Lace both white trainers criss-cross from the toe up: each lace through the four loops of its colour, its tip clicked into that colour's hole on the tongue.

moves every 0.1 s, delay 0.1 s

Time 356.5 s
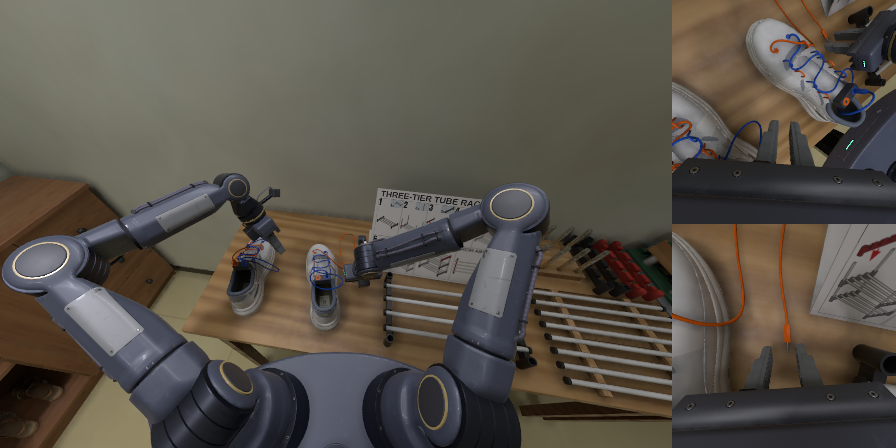C549 R515679340499597524599499511028e576573316 L454642343538591483563462432013e382583293 E500549

R500497508482500499500 L497498496506512497500e493509497
R500497507481500498500 L497498496506512497500
R499496507481500498500 L497498495506512497500
R499496507482500498500 L497498495506511498500
R499496506486500498500 L498498496505508498500
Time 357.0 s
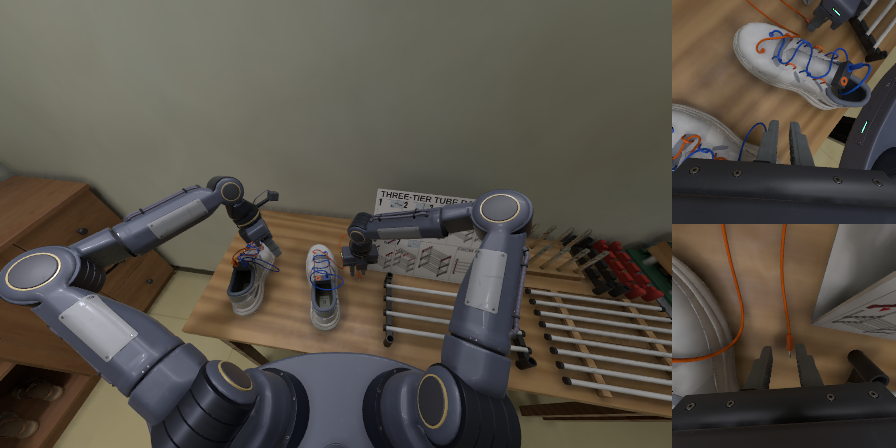C549 R515678345502600491599499511028e576581320 L452641341539591485544467416013e378586290 E500549

R499497504490500499500 L499499497503506499500
hold
R501499500498500500500 L500499499
hold
hold
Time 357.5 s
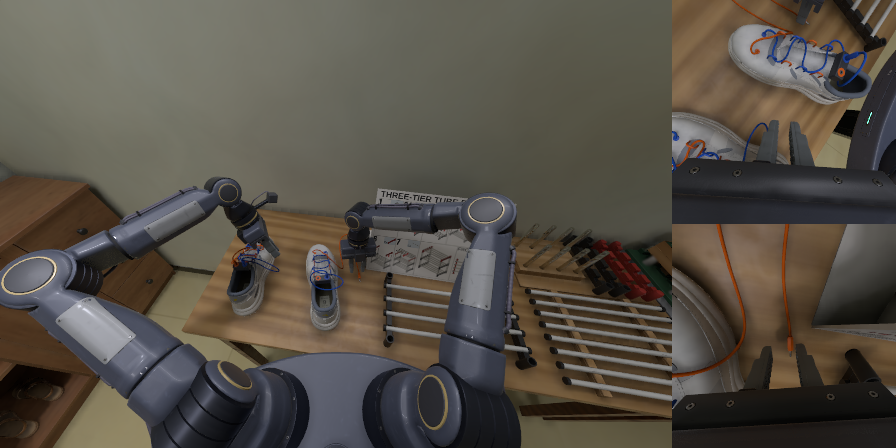C549 R514677346503598478599499511028e574585323 L451641340539591485537470412013e377587289 E500549

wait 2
R502500499 L501499499
L502499499
hold
R501499500
hold
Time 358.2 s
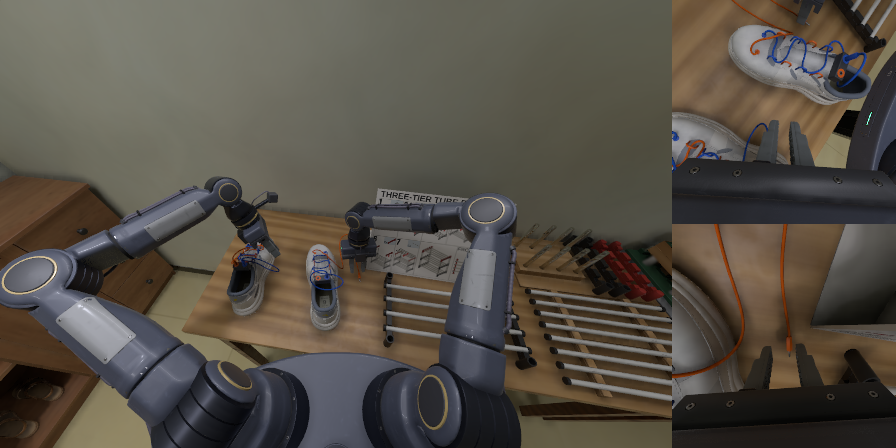C549 R515677346503598478599499511028e574586323 L452641340539591485537470412013e377587289 E500549

hold
R501503499501502500489
R502507499501504500500e503506501
R504510499500505501500
R504511499500504501500
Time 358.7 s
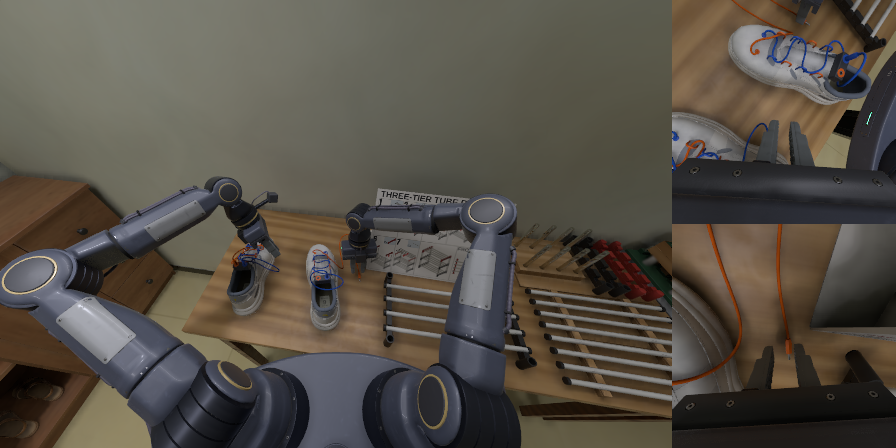C549 R515679346502598479600499507017e574586323 L452641340539591485537470412013e378587289 E500549

R503510499
R501509499501501500500
R502506500
R503503500
hold
